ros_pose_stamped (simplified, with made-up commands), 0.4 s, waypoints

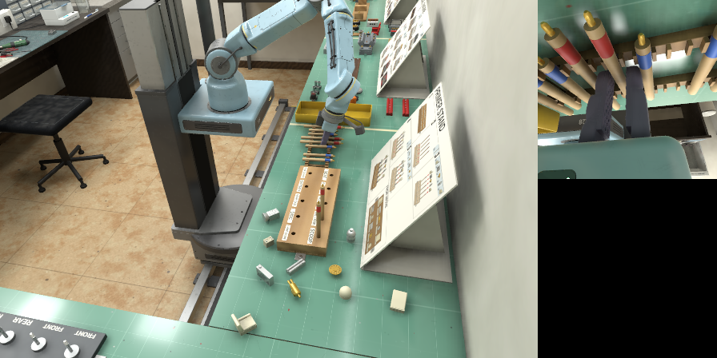R 447 -218 24, -26 -1 -97, 4 -100 0, 14. Base. Camera 588 -1319 743, -23 76 -61, 97 24 -7
pose: {position: {x: 0.4466, y: -0.2181, z: 0.0235}, orientation: {x: 0.991, y: 0.022, z: -0.129, w: 0.002}}
gripper: {position: 0.0135}
base: {forward: 0.0000, left: 0.0000, turn_left: 0.000}

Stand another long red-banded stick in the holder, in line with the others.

pose: {position: {x: 0.4467, y: -0.2174, z: 0.0216}, orientation: {x: 0.992, y: 0.022, z: -0.127, w: 0.003}}
